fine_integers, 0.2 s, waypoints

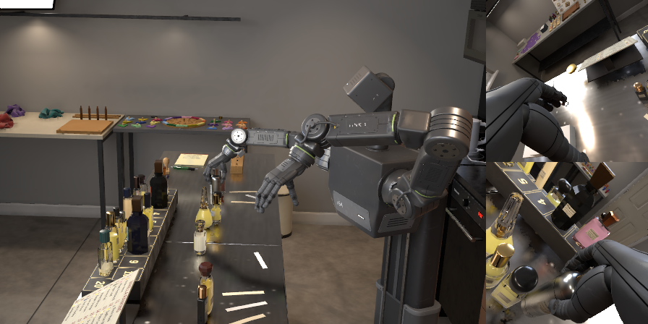R 278 -729 1071, 0 0 -100, 96 -27 0, 34, tips 13 18 104, 18 63 105, 3 65 106, -10 61 102, -23 60 91. L 447 170 1308, 0 0 -100, -100 0 0, 81, tips 13 10 103, 18 -89 104, 3 -89 105, -11 -90 102, -24 -88 86. Base. Camera 1051 1402 1810, -37 -89 -28, -93 38 2
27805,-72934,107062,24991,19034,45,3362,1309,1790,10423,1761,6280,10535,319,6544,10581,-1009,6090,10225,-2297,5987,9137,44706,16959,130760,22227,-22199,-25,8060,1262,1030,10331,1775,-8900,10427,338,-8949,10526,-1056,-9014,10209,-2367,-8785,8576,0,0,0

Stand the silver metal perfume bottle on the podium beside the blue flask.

30590,-74126,109856,24984,19034,40,1875,1309,3290,10123,1761,5480,10435,419,5744,10381,-981,6049,10207,-2288,5995,9135,44686,16996,130762,22224,-22196,-17,8060,1260,1030,10331,1776,-8900,10427,338,-8949,10526,-1057,-9014,10209,-2368,-8784,8576,1,-6,2
